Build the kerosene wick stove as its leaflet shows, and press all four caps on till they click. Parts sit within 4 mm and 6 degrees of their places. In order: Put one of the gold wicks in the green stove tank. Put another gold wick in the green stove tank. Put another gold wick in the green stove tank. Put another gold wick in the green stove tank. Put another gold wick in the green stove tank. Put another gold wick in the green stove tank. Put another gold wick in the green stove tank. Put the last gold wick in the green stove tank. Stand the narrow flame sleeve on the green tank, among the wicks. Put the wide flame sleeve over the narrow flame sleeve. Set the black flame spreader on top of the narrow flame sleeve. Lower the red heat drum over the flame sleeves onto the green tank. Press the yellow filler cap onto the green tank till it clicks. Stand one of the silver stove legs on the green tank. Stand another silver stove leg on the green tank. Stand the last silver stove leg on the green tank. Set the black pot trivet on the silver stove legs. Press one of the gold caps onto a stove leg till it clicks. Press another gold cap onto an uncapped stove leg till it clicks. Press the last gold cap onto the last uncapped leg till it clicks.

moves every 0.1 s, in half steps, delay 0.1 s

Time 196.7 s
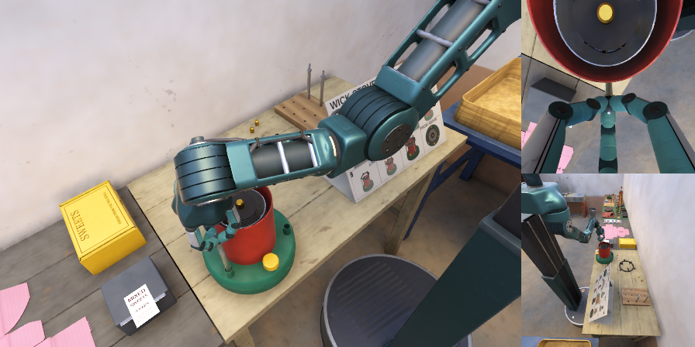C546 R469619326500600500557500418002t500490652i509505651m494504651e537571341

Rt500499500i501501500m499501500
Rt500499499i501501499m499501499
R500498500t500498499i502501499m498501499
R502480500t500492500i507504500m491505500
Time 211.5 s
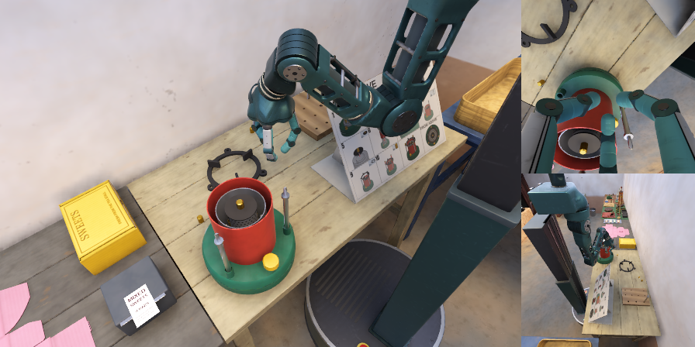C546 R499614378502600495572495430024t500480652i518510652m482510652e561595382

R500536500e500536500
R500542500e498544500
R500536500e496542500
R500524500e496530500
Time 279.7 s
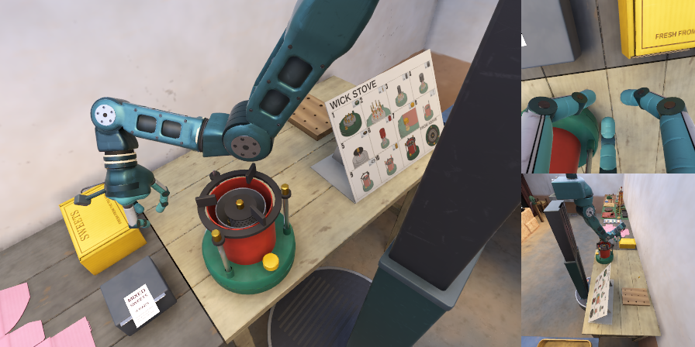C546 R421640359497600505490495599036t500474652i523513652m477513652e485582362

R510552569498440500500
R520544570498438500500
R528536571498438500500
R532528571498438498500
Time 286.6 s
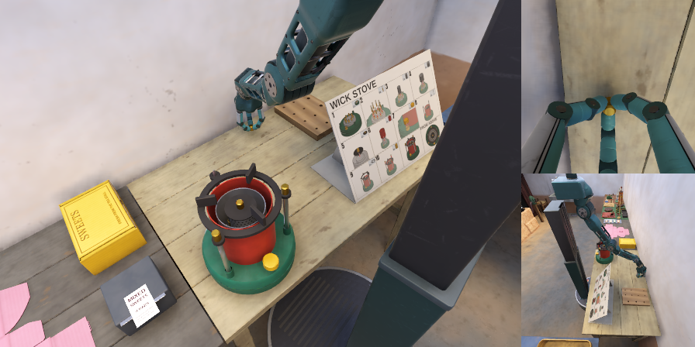C546 R477663471498600509521509403007t500491651i510506652m488507653e510582393

R495438435494486498500t500538468i454474445
R493436419494482500500
R490436405494480500500
R488436399496480498500
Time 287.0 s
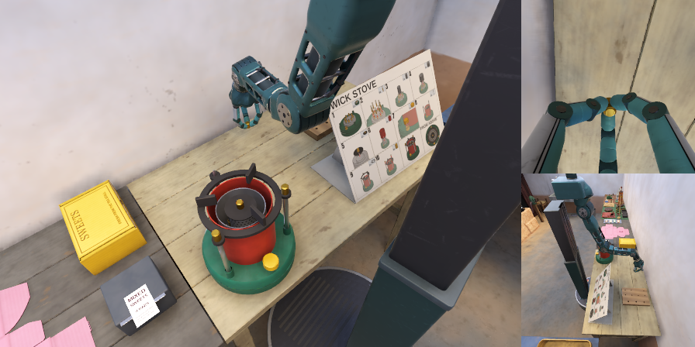C546 R476651456498600505531506405007t500491651i510506652m488507653e515589381

R485436392496482498500
R483440390494482498500
R483442390494482498500
R483444392494480498500
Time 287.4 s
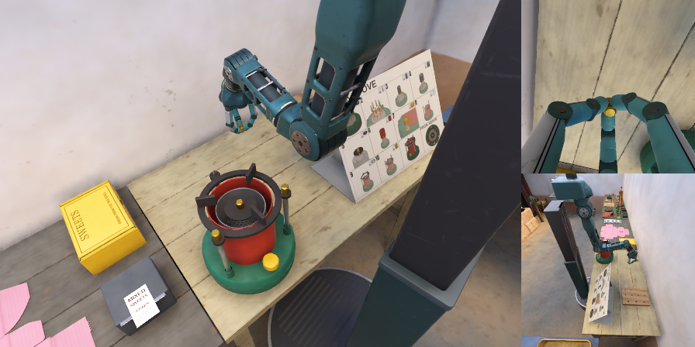C546 R473636430499600503546503411007t500491651i510506652m488507653e522595363

R483444392494478498500
R483444392496476498500
R485442392496476498500t500537469i454475445
R485442394494476498500t500537470i454475445
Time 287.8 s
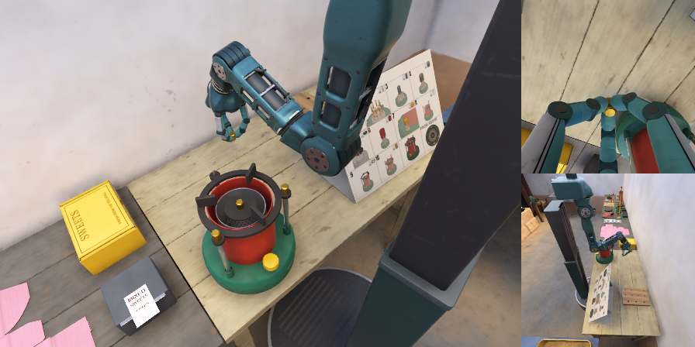C546 R470624407501600501561500421007t500491651i510506652m488507653e527596356

R485440394494478498500i454475445
R483440392494480498500i454475445
R483446392494482498500i454475445
R483458392494484496500i453475445
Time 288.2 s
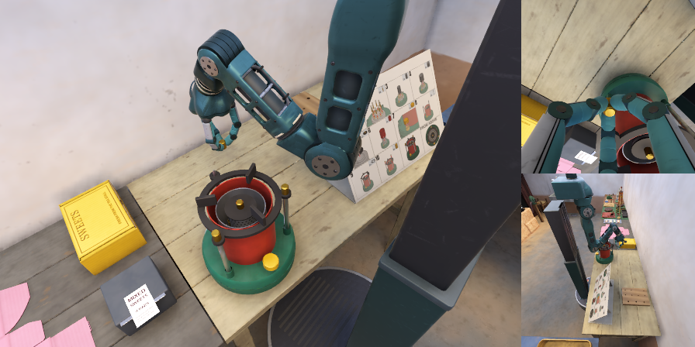C546 R467611383502600498573497431007t500491651i510506652m488507653e525596354

R486474408494486496500i453475445m549473441
R488488433494490496500t499537470i453476445m549473441
R491498461496494498500t499537470i453476445m549473441
Rt499537470i453476445m549473441
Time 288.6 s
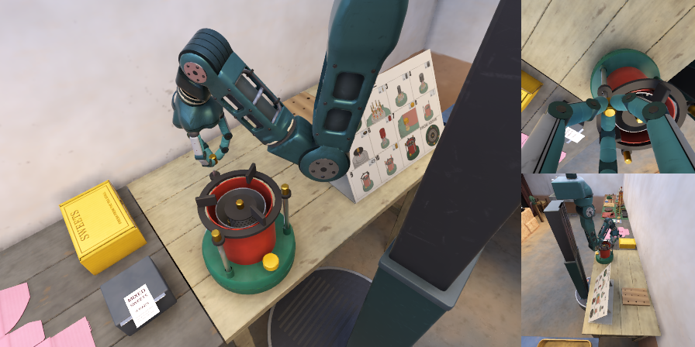C546 R465608369505600496578494438007t500491651i510506652m488507653e522595354

Rt499537470i453476445m549473441
R500500500t499537470i453476445m549473441
Rt499537471i453476445m549473441
Rt499536471i453476445m549473441
R498508502496500500500t499536471i453476445m549473441
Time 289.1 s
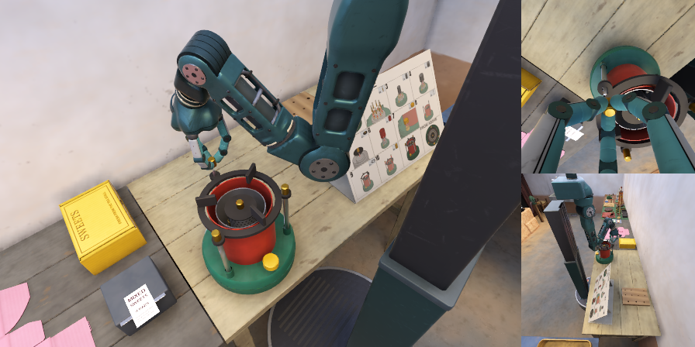C546 R464608368505600496578493438007t500491651i510506652m488507653e522595353

R494520505492500499500t499536471i453476445m549473440
R496528506494500501500t499536471i453476445m549473440
R498530504t499536471i453476445m549473440
R500530502t499536471i453476445m549473440
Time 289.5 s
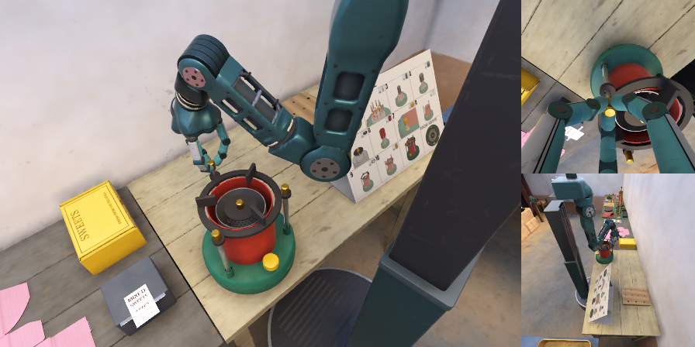C546 R464612369505600492578491438007t500491651i510506652m488507653e525596353

R500530500t499536471i453476445m549473440
R500528498t499536472i453476445m549473440
R500530498t499536472i453477445m549473440
R502532500t499536472i453477446m549473440
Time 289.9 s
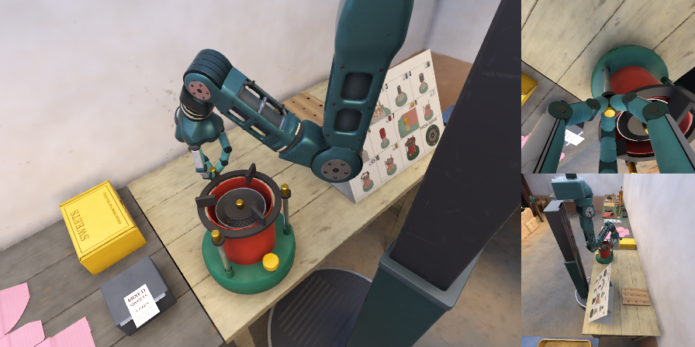C546 R463617369504600492578492438007t500491651i510506652m488507653e528596353

R504530500498500496500t500538467i455474447m548472444
R502516500
R500500500
R500492498
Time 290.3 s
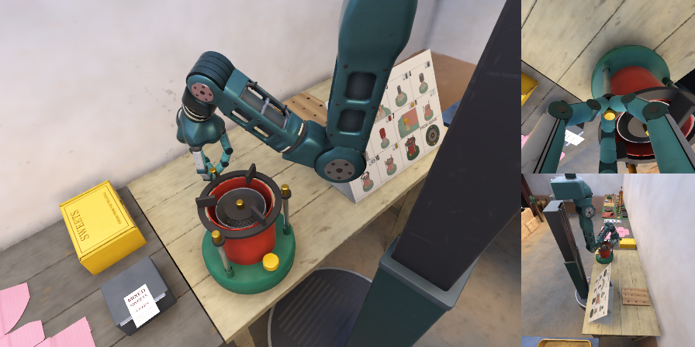C546 R464617369504600491578492438006t500492650i509505651m486508653e528596353

R502488498
R504488498
R502490498
hold
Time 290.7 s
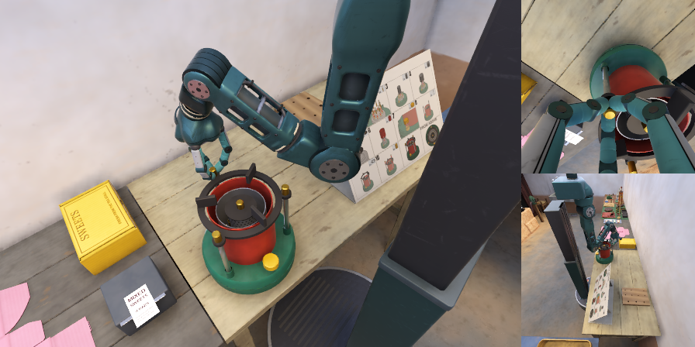C546 R464616368505599491578491438006t500492650i509505651m486508653e527596353

hold
R498496502
R500482500
R502466500502500500500
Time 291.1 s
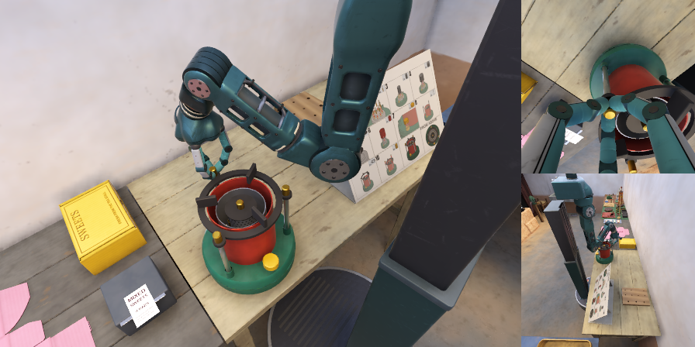C546 R464615368505599491578491438006t500492650i509505651m486508653e526596353

R502460498506500500500
R504470496506500499500
R502484496504500498500
hold
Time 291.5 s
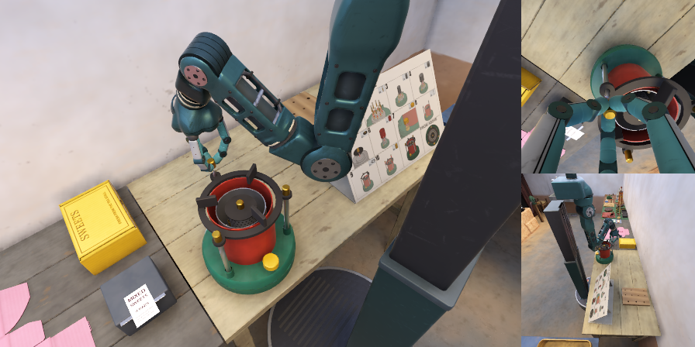C546 R464608368505600495578493438006t500492650i509505651m486508653e522595353

hold
Rt500536469m550471442
hold
hold
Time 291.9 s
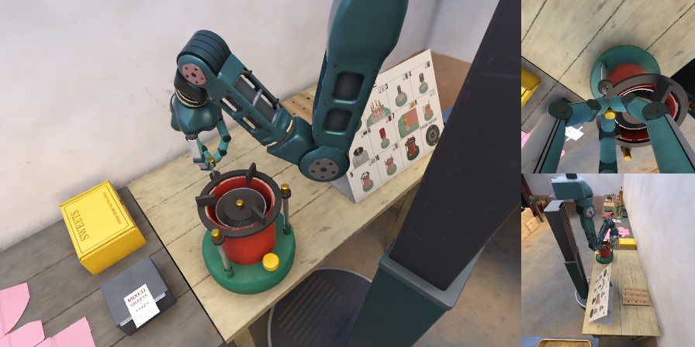C546 R464608368505600495578493438006t500492650i509505651m486508653e522595353

hold
R498510506494500500500
R495520512486500499500
R497526510486500499500
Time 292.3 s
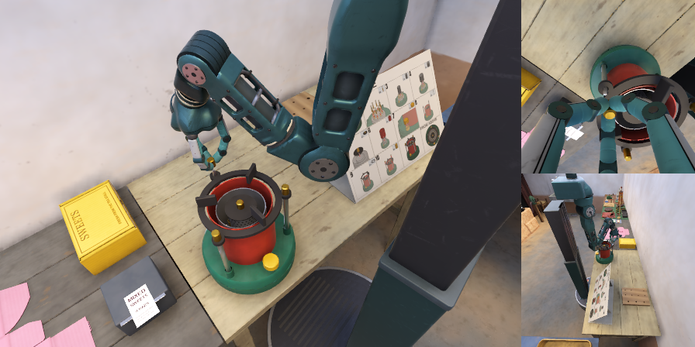C546 R464609368506600492578491438006t500492650i509505651m486508653e522595354

R498528506492500499500
R500528502
R502526500
R500516500
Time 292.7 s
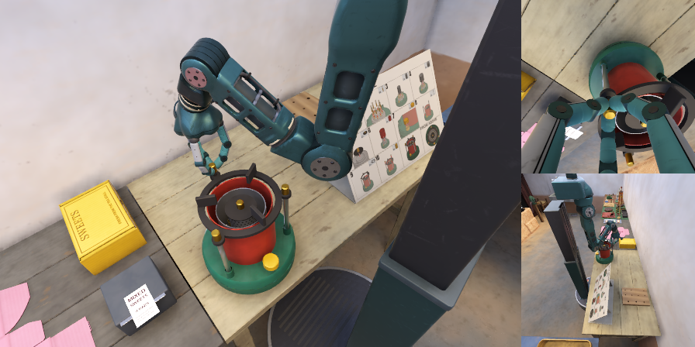C546 R464615369507599487578487439006t500492650i509505651m486508653e524596354

R500506500
R500500500500500502500
hold
hold
